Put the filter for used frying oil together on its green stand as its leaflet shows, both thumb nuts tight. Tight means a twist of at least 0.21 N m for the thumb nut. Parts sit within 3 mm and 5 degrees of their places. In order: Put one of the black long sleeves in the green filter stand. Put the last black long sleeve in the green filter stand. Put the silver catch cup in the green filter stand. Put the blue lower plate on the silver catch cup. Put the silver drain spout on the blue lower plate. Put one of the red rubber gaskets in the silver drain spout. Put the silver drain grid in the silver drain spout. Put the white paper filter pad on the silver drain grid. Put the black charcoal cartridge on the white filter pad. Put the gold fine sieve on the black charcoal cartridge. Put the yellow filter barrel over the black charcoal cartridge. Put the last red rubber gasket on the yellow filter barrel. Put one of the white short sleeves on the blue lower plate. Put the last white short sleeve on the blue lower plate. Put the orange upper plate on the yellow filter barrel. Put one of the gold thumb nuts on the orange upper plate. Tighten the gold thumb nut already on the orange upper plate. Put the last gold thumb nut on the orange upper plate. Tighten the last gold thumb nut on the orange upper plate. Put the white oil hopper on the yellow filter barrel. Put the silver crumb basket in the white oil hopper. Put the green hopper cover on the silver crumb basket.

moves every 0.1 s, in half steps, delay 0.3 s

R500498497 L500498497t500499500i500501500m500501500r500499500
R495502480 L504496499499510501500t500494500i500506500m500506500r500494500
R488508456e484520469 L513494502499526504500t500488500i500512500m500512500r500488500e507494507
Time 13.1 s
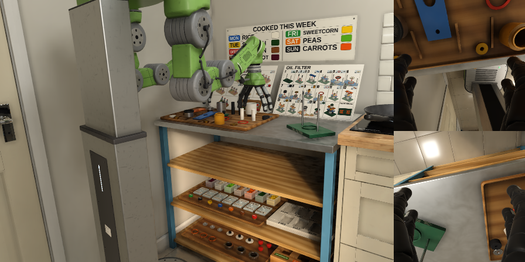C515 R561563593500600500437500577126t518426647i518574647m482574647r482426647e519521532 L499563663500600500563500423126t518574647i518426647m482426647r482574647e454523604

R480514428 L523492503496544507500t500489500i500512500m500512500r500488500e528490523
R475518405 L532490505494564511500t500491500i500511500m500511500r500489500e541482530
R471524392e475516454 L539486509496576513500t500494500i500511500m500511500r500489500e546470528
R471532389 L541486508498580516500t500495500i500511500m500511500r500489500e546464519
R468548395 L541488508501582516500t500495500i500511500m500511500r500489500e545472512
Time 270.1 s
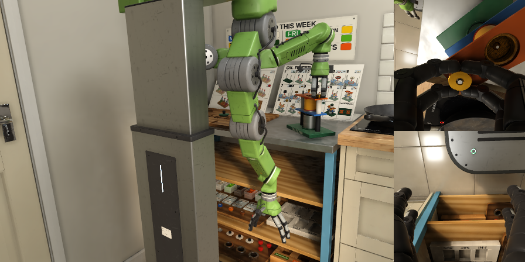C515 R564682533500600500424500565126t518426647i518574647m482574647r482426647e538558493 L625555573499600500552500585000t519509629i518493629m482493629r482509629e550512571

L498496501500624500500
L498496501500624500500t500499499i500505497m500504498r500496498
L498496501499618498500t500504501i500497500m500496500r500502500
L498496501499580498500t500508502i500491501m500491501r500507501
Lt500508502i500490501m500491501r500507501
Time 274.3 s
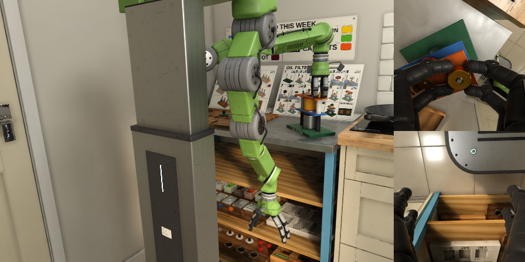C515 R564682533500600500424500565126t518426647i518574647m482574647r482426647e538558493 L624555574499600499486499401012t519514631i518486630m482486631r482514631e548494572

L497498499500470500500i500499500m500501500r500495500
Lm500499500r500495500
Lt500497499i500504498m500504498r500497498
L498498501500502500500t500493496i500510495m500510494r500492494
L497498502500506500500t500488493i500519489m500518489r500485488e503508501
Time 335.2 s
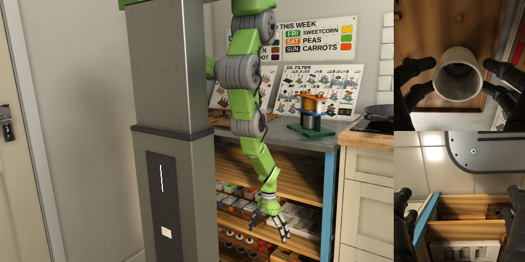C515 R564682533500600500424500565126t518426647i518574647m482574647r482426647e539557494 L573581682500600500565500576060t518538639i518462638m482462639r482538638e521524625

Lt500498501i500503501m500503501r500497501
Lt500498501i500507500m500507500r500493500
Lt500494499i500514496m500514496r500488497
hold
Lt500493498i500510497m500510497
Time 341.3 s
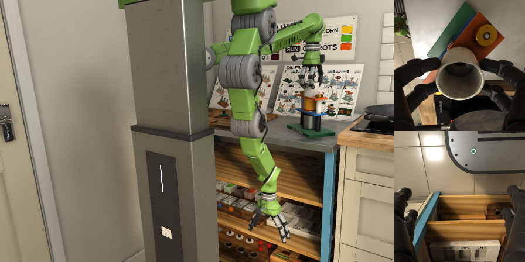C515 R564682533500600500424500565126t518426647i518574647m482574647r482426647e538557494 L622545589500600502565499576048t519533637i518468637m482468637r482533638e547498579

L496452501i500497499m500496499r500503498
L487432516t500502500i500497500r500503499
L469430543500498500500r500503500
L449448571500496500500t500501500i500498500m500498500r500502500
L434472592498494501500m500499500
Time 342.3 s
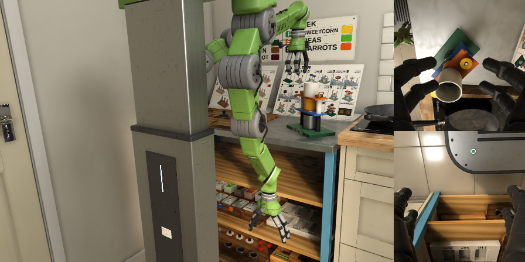C515 R564682533500600500424500565126t518426647i518574647m482574647r482426647e538557494 L611530604501600501562498578059t519538639i518462639m482462639r482538639e538492587

L425500603499494503500
L424502602501494502500
L422506598500492500500
L417512595500492500500
L413518590501492502500
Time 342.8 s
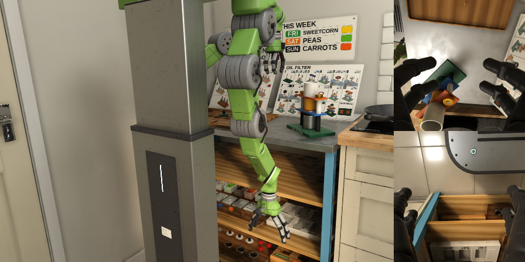C515 R564682533500600500424500565126t518426647i518574647m482574647r482426647e538557494 L593530631500600501558499582060t519538638i518462639m482462639r482538639e527495599

L409524583501494502500
L405530574500494500500
L402538566500494500500
L400544560501492502500
L399552554501492502500e448538513
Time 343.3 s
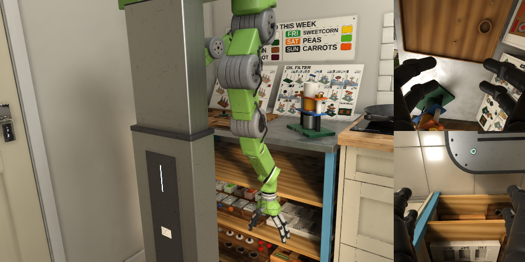C515 R564682533500600500424500565126t518426647i518574647m482574647r482426647e538557494 L570534658500600501552499585060t519538638i518462639m482462639r482538639e516499610

L399554546501494502500e447534507
L399556544500494500500e448532506
L399556544500494500500e452534508
Re502498503 L398556545500494500500e453532510
L396556543501494502500
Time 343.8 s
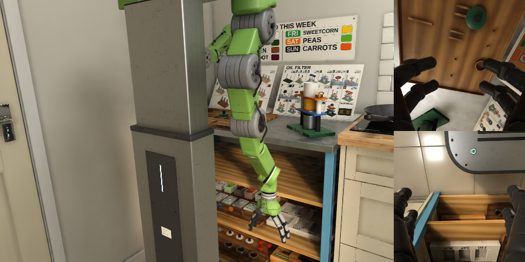C515 R564682533500600500424500565126t518426647i518574647m482574647r482426647e538557494 L544547674500600501547499588060t519538638i518462639m482462639r482538639e502509614

L396556543501492502500
L398556542501492502500
L399554544501494502500
L399556544500494500500
L405552542500494500500
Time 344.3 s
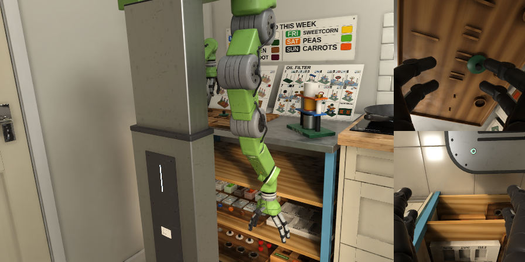C515 R564682533500600500424500565126t518426647i518574647m482574647r482426647e538557494 L520560684500600500542500591060t519538638i518462639m482462639r482538639e489518616

L414546536503494501500
L431536530
L455524518503496501500
L477510508
L491504501
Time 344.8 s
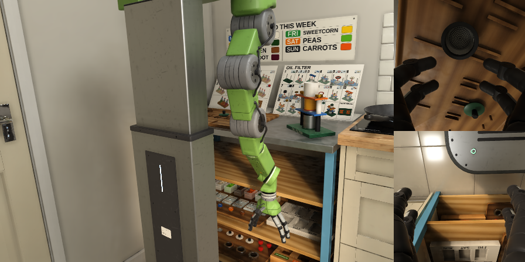C515 R564682533500600500424500565126t518426647i518574647m482574647r482426647e538557494 L492576697500600499536501593060t519538638i518462639m482462639r482538639e479526622

hold
hold
hold
hold
hold
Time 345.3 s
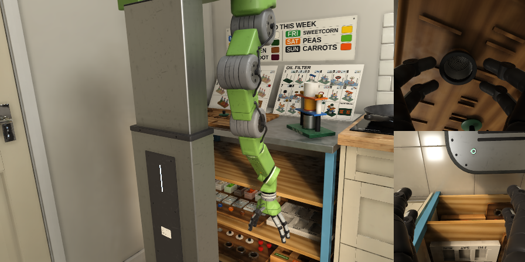C515 R564682533500600500424500565126t518426647i518574647m482574647r482426647e538557494 L485580700500600500535500594060t519538638i518462639m482462639r482538639e477528624

L502496496
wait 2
L501498497
hold
L501500497
L501512497
L501526494
L501532494
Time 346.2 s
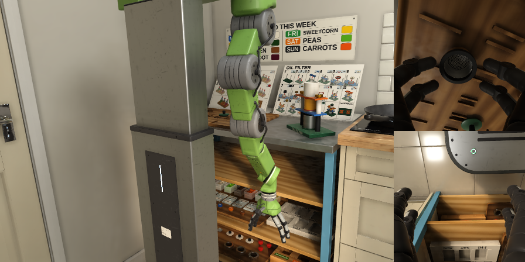C515 R564682533500600500424500565126t518426647i518574647m482574647r482426647e539557494 L486579699500600500535500594060t519538638i518462639m482462639r482538639e477528623

L501528497
L499514498
hold
hold
L501498497t500498498i500503496m500502496r500498496
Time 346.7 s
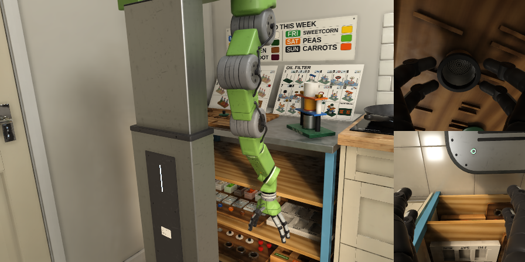C515 R564682533500600500424500565126t518426647i518574647m482574647r482426647e539557494 L486586699500600500535500594060t519538638i518462639m482462639r482538639e477531623

Lt500491492i500508492m500508492r500492492
Lt500489494i500506497m500506497r500494497
Lt500498501i500503501m500503501r500497501
Lt500499502i500506501m500506501r500494501
Lt500496500i500511497m500511497r500490498
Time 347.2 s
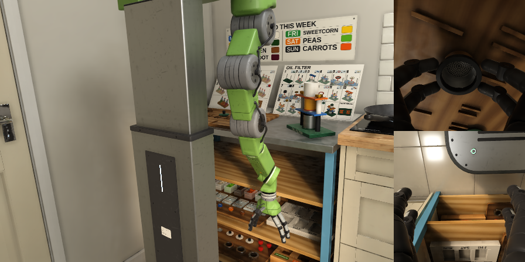C515 R564682533500600500424500565126t518426647i518574647m482574647r482426647e539557494 L486586699500600500535500594049t519532634i518468633m482468633r482533634e477531623

Li500510497m500510497
Lt500495498i500508497m500508497r500490496
Li500507498
hold
hold
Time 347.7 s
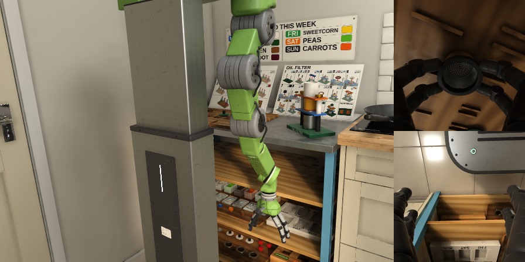C515 R564682533500600500424500565126t518426647i518574647m482574647r482426647e539557494 L486586699500600500535500594044t519531635i518471634m482471634r482531635e477531623

L501468497
L503438498r500491498
L519412489
L540406478
L570416465
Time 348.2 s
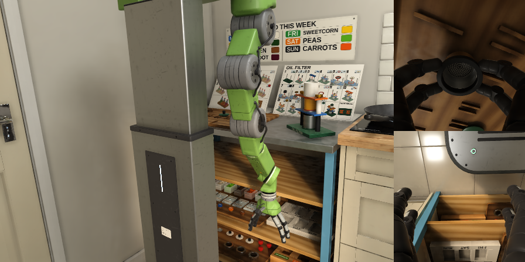C515 R564682533500600500424500565126t518426647i518574647m482574647r482426647e539557494 L486582699500600501535499594044t519530634i518471634m482470634r482530634e477531623

L594436456
L605448451
L606450450
L606450450497500499500
L606450450
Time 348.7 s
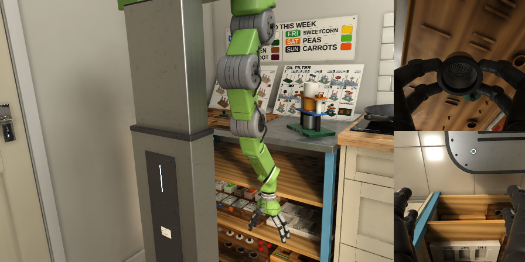C515 R564682533500600500424500565126t518426647i518574647m482574647r482426647e539557494 L499564693500600501535499594044t519530634i518471634m482471634r482531635e482520620

L604450450
L604450450e547466490
L605448449r500491497e550468493
L604450450e553468496
Re501498502 L604452450e553462493
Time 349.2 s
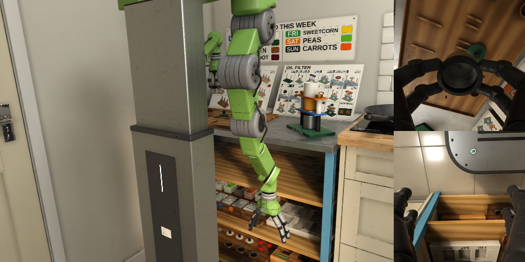C515 R564682533500600500424500565126t518426647i518574647m482574647r482426647e539557494 L529550680500600500535500594044t519530634i518471634m482471634r482531635e493510615

L601454446e555468492
Re499500498 L600456440e554468488
Re499500498 L596460435e552468484
L593466428e552476480
L589472421
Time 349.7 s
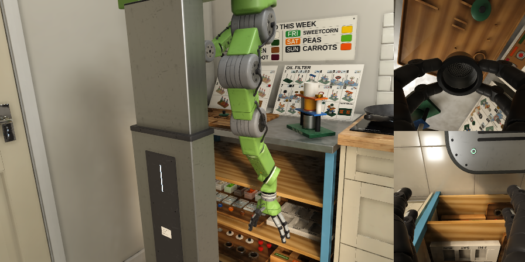C515 R564682533500600500424500565126t518426647i518574647m482574647r482426647e539557495 L556538667500600500535500594044t519530634i518471634m482471634r482530634e507502613

L585478414
L581482409e544490465
L575490404
L571494402
L569496398
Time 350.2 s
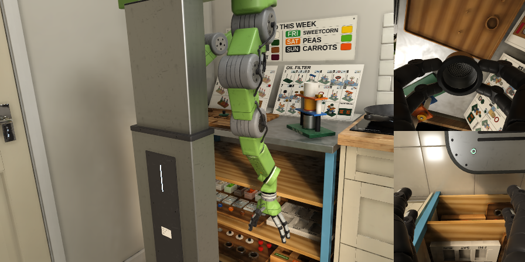C515 R564682533500600500424500565126t518426647i518574647m482574647r482426647e539557494 L578531650500600500535500594044t519530634i518471634m482471634r482530634e520494606

L566498398
L565498396e543498457
L566498398e549502458
L568498397e550498457
L566498398e548490456
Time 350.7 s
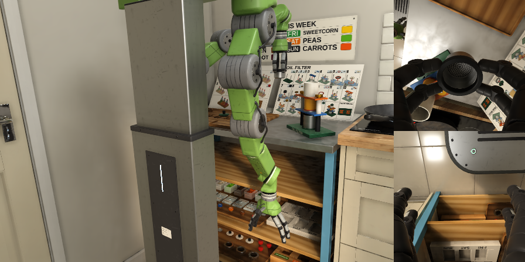C515 R564682533500600500424500565126t518426647i518574647m482574647r482426647e538557494 L599530622499600500535500594044t519530634i518471634m482471634r482530634e531492595

L561498404e546488457
L554498415
L540496437
L524496460
L509498482
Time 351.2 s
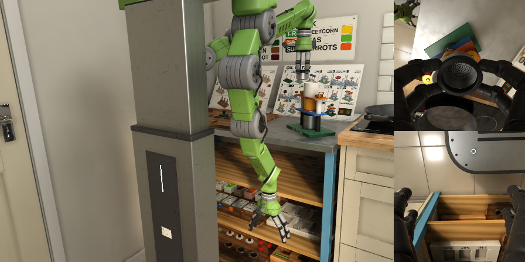C515 R564682533500600500424500565126t518426647i518574647m482574647r482426647e538558494 L615530598499600500535500594044t519530634i518471634m482471634r482530634e543490584

hold
hold
L496498501499500498500
hold
hold
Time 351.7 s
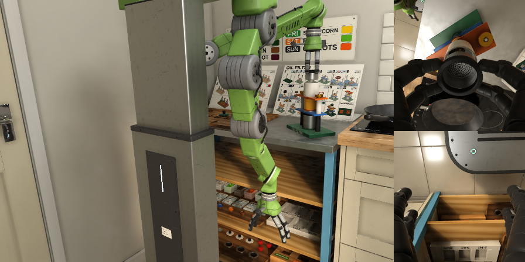C515 R564682533500600500424500565126t518426647i518574647m482574647r482426647e538558494 L622530588500600500535500594044t519530634i518471634m482471634r482530634e548488579

hold
hold
L494498502
L492498503
hold
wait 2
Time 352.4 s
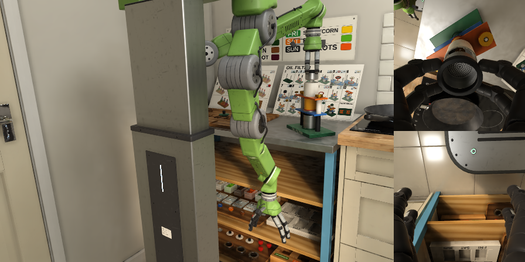C515 R564682533500600500424500565126t518426647i518574647m482574647r482426647e538558494 L622530588500600500535500594044t519530634i518471634m482471634r482530634e548488579

L497504499502500499500
L499510498
L499514498
L497512499
L496510501502500499500
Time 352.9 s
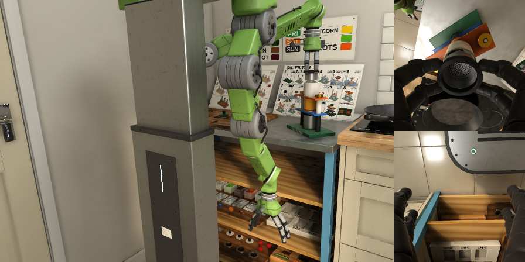C515 R564682533500600500424500565126t518426647i518574647m482574647r482426647e538558494 L622531589501600500535500594044t519530634i518471634m482471634r482530634e547489579

L496510501
L496522501
L497532499
L497530499
L496522501
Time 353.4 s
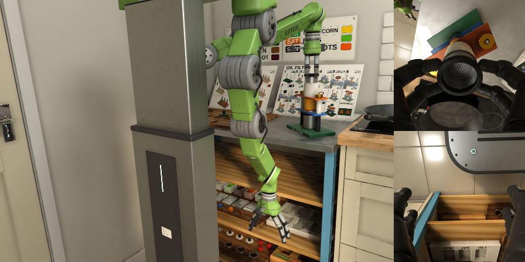C515 R564682533500600500424500565126t518426647i518574647m482574647r482426647e538558494 L622535589501600501535499594044t519530634i518471634m482471634r482530634e547492579

hold
hold
hold
Lt500497499i500504499m500504499r500495499
Lt500499500i500501500m500501500r500499500
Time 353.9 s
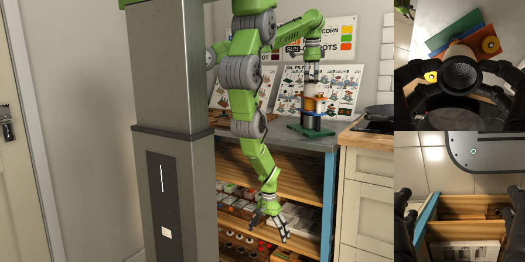C515 R564682533500600500424500565126t518426647i518574647m482574647r482426647e538558494 L622541589501600501535499594044t519530634i518471634m482470634r482530634e547497579

Lt500501502i500499502m500499502r500501502
Li500499503m500499503r500501503
L496500498t500502503i500498504m500498504r500502504
Lt500502503i500498504m500498504r500502504
L497500499i500499503
Li500501500m500501500
L496486501t500502501i500500499m500500499r500500499
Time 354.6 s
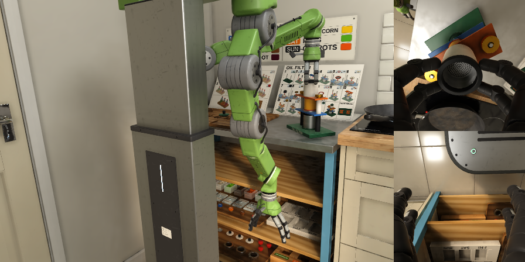C515 R564682533500600500424500565126t518426647i518574647m482574647r482426647e538558494 L622540589501600501535499594047t519532636i518469637m482468637r482533637e547497579

L496464501t500502500i500497499m500498499r500501499
L492446506500498500500t500504500i500496500m500496500r500502499
L482438519500496500500i500496500m500496500r500503499
L465458541499488498500t500498495i500502493m500502493r500498493
L443500570498480497500t500489492i500509492m500509492r500491492
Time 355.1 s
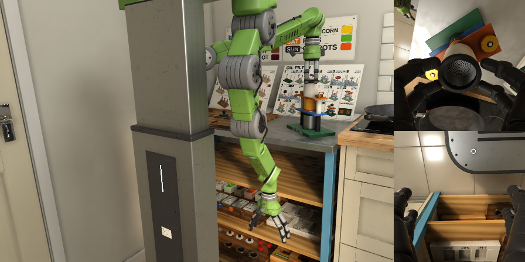C515 R564682533500600500424500565126t518426647i518574647m482574647r482426647e538558494 L622538589501600501535499594052t519535639i518467639m482467639r482534639e547495579

Re501500502 L429538588497476495500t500488492i500510493m500510493r500489493e443564541
L424548595498474494500i500510497m500510497r500490497
L424548595499474496500i500506499m500506499
L424546592499474496500t500499500i500504500m500504500
L426548591499474496500t500498500
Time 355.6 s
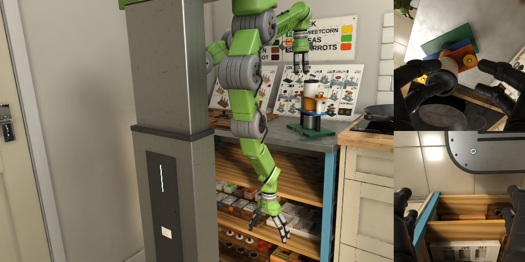C515 R564682533500600500424500565126t518426647i518574647m482574647r482426647e538557494 L614532599503600500525499597044t519530633i518470632m482470632r482530632e538496585

L426548591499474496500t500497500
L425546593499474496500
L425546593501474494500
L427546592501474494500
L426546591501474494500
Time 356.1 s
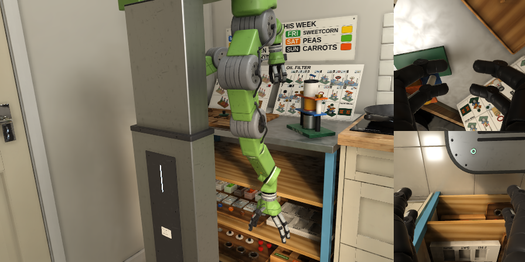C515 R564682533500600500424500565126t518426647i518574647m482574647r482426647e538557494 L593545626510600501499499600029t519523630i518478631m482478631r482522631e522511594

L428544590501474494500
L428546590501474494500
L428546590504474495500
L426546591504474495500
L426544591504474495500
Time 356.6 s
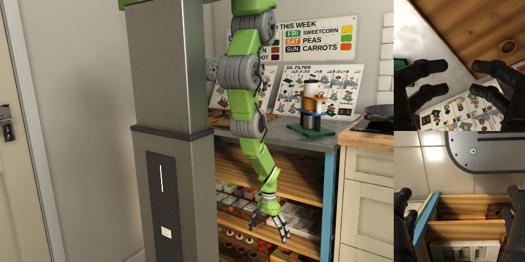C515 R564682533500600500424500565126t518426647i518574647m482574647r482426647e538557494 L575557650515599503476500597028t519522630i518478631m482478631r482522631e510522602

L428544590504474495500
L429544588506474494500
L429544588506474494500
L435540580506476494500
L447532565504480495500
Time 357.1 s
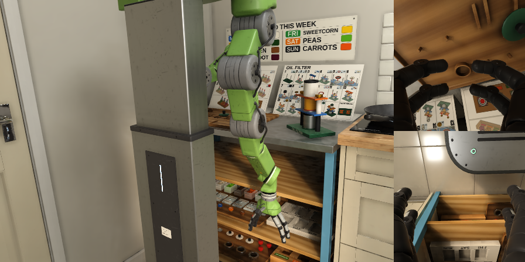C515 R564682533500600500424500565126t518426647i518574647m482574647r482426647e538557494 L556569674518598509454500589028t519522630i518478631m482478631r482522631e501530609

L462522547505486497500
L475514531503490498500
L485506517
L493502507503498501500
hold
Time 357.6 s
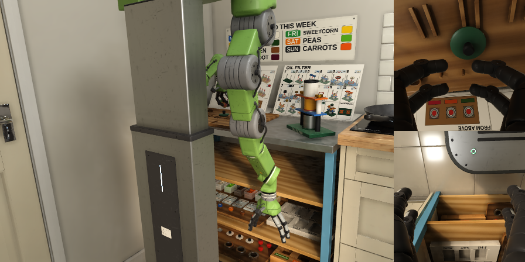C515 R564682533500600500424500565126t518426647i518574647m482574647r482426647e538557494 L541579693520597515439501579028t519522630i518478631m482478631r482522631e494533616

hold
hold
hold
L501498497
L502498496
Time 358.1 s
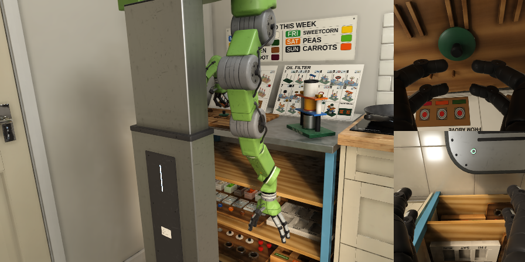C515 R564682533500600500424500565126t518426647i518574647m482574647r482426647e538557494 L539580696520597516437500577028t519522630i518478631m482478631r482522631e494534617

L504498495
hold
hold
hold
L498518497
L499536496
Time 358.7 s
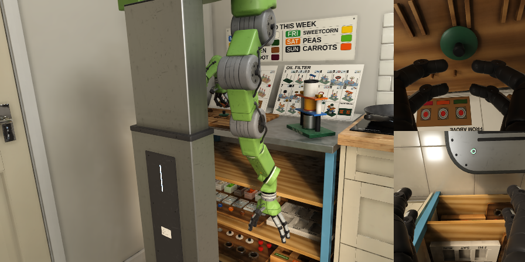C515 R564682533500600500424500565126t518426647i518574647m482574647r482426647e538557494 L540580695520597517437500577028t519522630i518478631m482478631r482522631e494534617

L499542496
L501532497
L498520497
hold
hold
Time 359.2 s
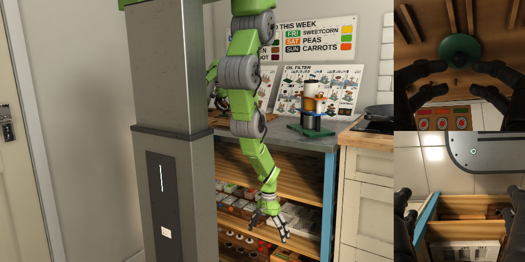C515 R564682533500600500424500565126t518426647i518574647m482574647r482426647e538557494 L540587695520597516437500577028t519522630i518478631m482478631r482522631e494536616

Lt500498500i500503500m500503500r500497500
Lt500496500i500505500m500505500r500495500
Li500505500m500505500r500495500
Lt500497500i500505500m500505500r500495500
Lt500497500i500505500m500505500r500495500
Li500505500m500505500r500495500
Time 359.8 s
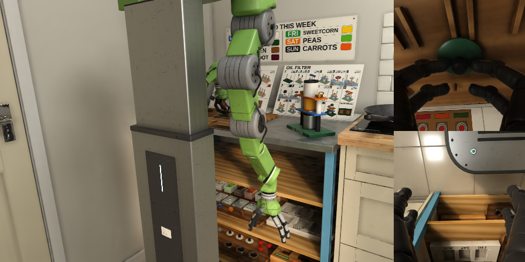C515 R564682533500600500424500565126t518426647i518574647m482574647r482426647e538557494 L540589695520597517437500577026t519521630i518479631m482479631r482521631e493537616

Lt500497500i500505500m500505500r500495500
Lt500501499i500501499m500501499r500499499
Lt500499498i500504497m500503498r500497498
Lt500496497i500507495m500505496r500495496
Li500507496m500506497r500494497
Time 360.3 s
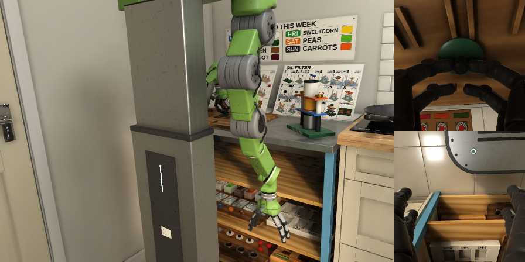C515 R564682533500600500424500565126t518426647i518574647m482574647r482426647e538557494 L540589695520597517437500577014t519516631i518486631m482487631r482513631e493537616

Lt500494498i500508497m500506497r500494498
Lt500494498m500504499
Lt500494498i500508497r500497499
Li500509496m500503499
L501494497
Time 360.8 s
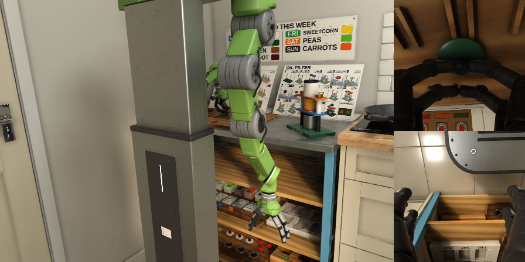C515 R564682533500600500424500565126t518426647i518574647m482574647r482426647e538557494 L540589695520597517437500577012t519516629i518488629m482493627r482508627e493537616

L502470496
L509442489
L527424465
L546422440
L563426422
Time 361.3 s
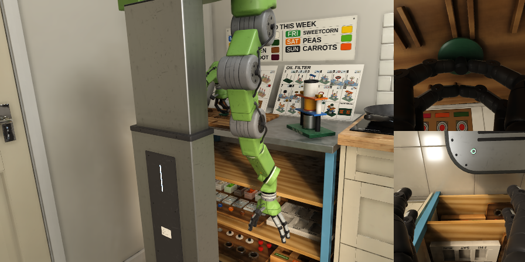C515 R564682533500600500424500565126t518426647i518574647m482574647r482426647e538557494 L540588695520597516437500577012t519516630i518488630m482494628r482507628e494537616

L570430414
L571436412
L570436414
L572436413
L569436413
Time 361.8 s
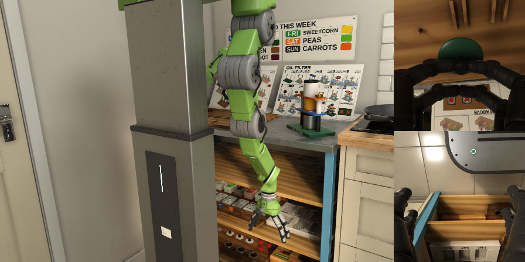C515 R564682533500600500424500565126t518426647i518574647m482574647r482426647e538557494 L552568680520596517436499577012t519516630i518488630m482494628r482507628e498531609

L571436412
L569436413
L569436413
L570434414
L570436414500500500500
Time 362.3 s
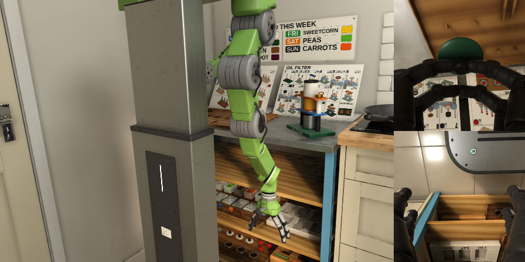C515 R564682533500600500424500565126t518426647i518574647m482574647r482426647e538557494 L571552658520596517436499577012t519516630i518488630m482494628r482507628e506523600

L569436413
L569442413
L571446412499500498500e549456469
L573458408e553462467
L575468404e554466466
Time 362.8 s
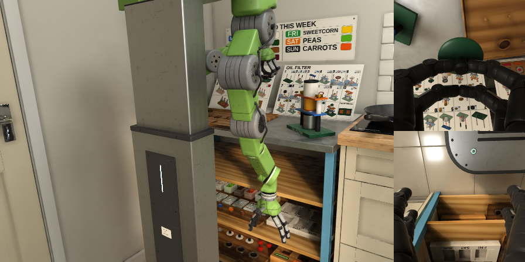C515 R564682533500600500424500565126t518426647i518574647m482574647r482426647e538557494 L589536636519597518436498577012t519516630i518488630m482494628r482507628e516510593

L575480404e554470462
Re500498500 L577488403e553470460
L578494404501500497500
L573500408
L556516429
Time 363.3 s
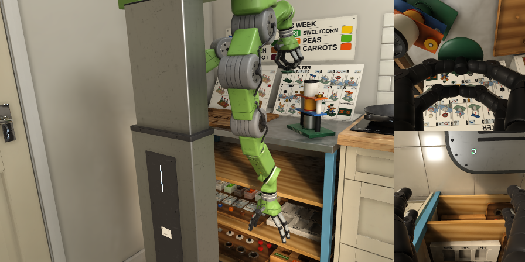C515 R564682533500600500424500565126t518426647i518574647m482574647r482426647e539557495 L609526612519597517436499577012t519516630i518488630m482494628r482507628e530500584

L535532455
L514528481
hold
hold
hold
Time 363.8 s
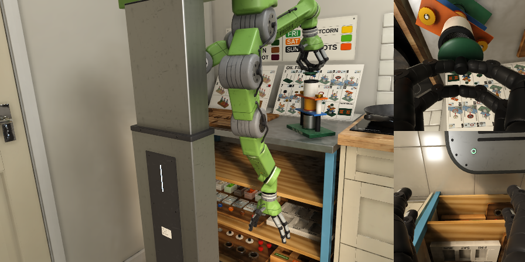C515 R564682533500600500424500565126t518426647i518574647m482574647r482426647e539557494 L626529592519597518436498577012t519516630i518488630m482494628r482507628e541494575

hold
hold
L496498501
L494498502
hold
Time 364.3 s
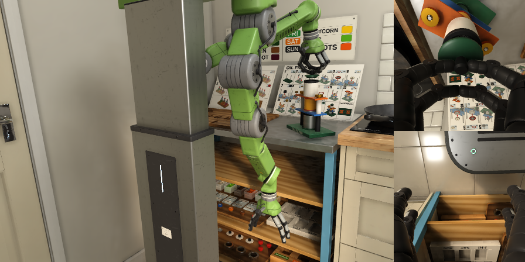C515 R564682533500600500424500565126t518426647i518574647m482574647r482426647e539557494 L626530591520596518436499577012t519516630i518488630m482494628r482507628e541496575

L496498501
hold
hold
L497504499503500501500
L496510501507500503500
